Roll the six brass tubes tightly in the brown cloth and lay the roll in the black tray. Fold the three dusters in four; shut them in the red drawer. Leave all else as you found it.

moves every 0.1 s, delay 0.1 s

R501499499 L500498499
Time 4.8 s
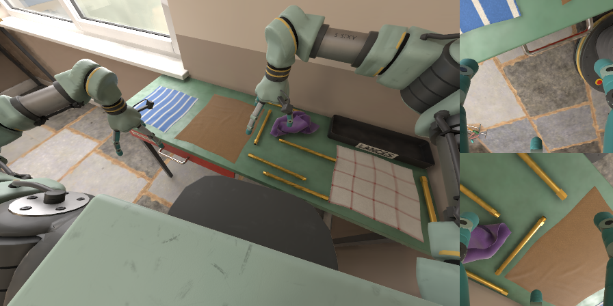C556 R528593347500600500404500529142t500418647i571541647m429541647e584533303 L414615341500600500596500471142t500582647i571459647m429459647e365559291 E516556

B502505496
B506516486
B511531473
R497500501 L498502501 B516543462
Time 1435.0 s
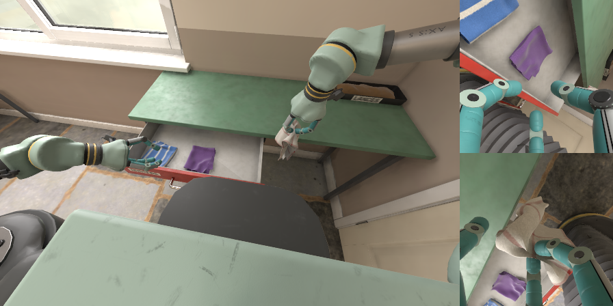C556 R554596339503599512483513402043t500430647i508502645m490501645e607512295 L435614325564567539513441580041t500528647i525486646m476486646e357550250 E510556

R488549484499500498500
R490549487500500498500e486526521
R490537491500500497500
R488523496500500497500
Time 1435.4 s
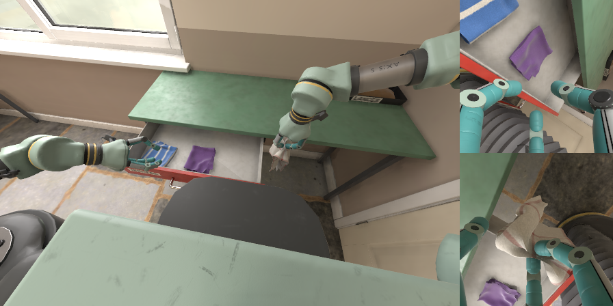C556 R550611334505599511483512402043t500430647i508502645m490501645e604519301 L435614325564567538514441580041t500528647i525486646m476486646e357550250 E510556

R484512500499500496500
R480509502499499495500
R476509503499500493500
R475509503499500493500
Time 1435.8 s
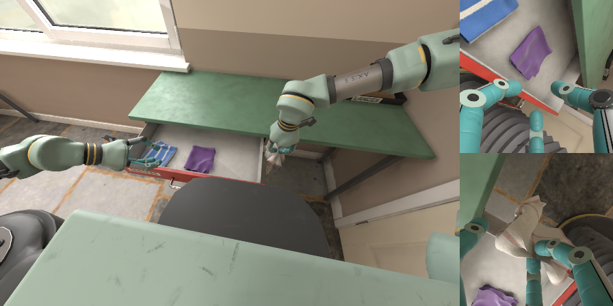C556 R545616334510599510484512402043t500430647i508502645m490501645e597522306 L435614325564567539514441580041t500528647i525486646m476486646e357550250 E510556

R474509504499500493500
R475509504499500493500
R474509503499500493500
R474509503499500493500
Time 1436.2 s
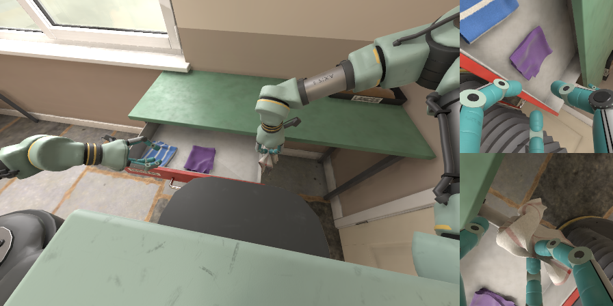C556 R537620336518598509485512402043t500430647i508502645m490501645e585523312 L435614325564567539513441580041t500528647i525486646m476486646e357550250 E510556

R474508503499500493500
R474508503499500493500
R475509503499500493500
R475509504499500493500
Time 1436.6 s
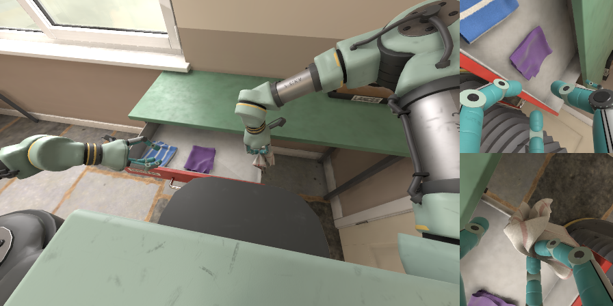C556 R529623337525596508486511402043t500430647i508502645m490501645e572526316 L435614325564567538514441580041t500528647i525486646m476486646e357550250 E510556

R475509504499500494500
R475509503499500494500
R476511503499499494500
R477513503500499493500
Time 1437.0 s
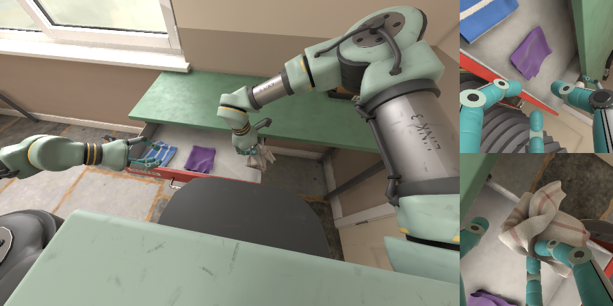C556 R521626338532595506486511402043t500430647i508502645m490501645e559529319 L435614325564567538514441580041t500528647i525486646m476486646e357550250 E510556

R478515503500500493500
R479517502500500494500e466526502
R480517502499500494500e470532502
R480518503499500494500e474537501
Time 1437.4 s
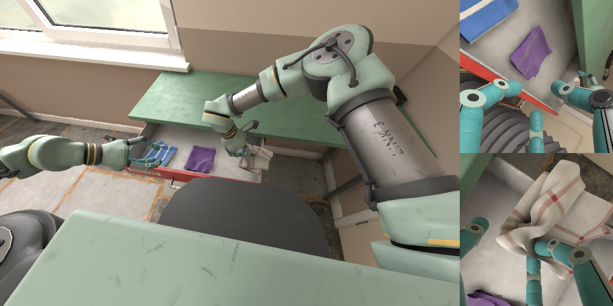C556 R514631339539592506487511401043t500430647i508502645m490501645e547534319 L435614325564567539514441580041t500528647i525486646m476486646e358550250 E510556

R481518503499500494500e474535499
R481519503500500495500e474536498
R482519502500500496500e477535496
R483520502500500496500e479537495
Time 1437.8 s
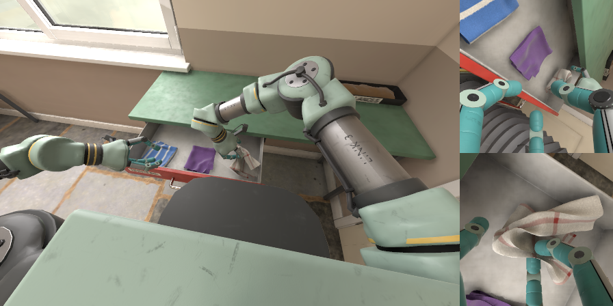C556 R508637341545589504488511401043t500430647i508502645m490501645e539545319 L435614325564567539514441580041t500528647i525486646m476486646e358550250 E510556

R485521502500500497500e480535494
R485521501500500497500e478536493
R487518501500500497500e479530492
R489514500e484524492
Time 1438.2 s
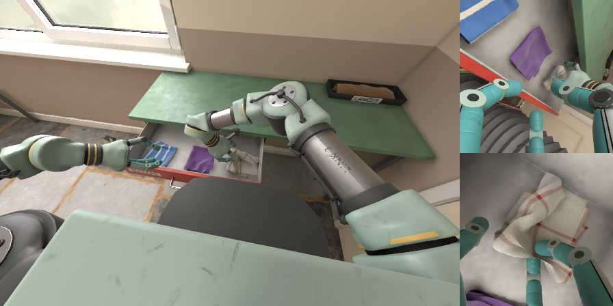C556 R503644341548588504488511401043t500430647i508502645m490501645e533556318 L436614325564567538514441580041t500528647i525486646m476486646e358550250 E510556

R494508500
hold
hold
hold
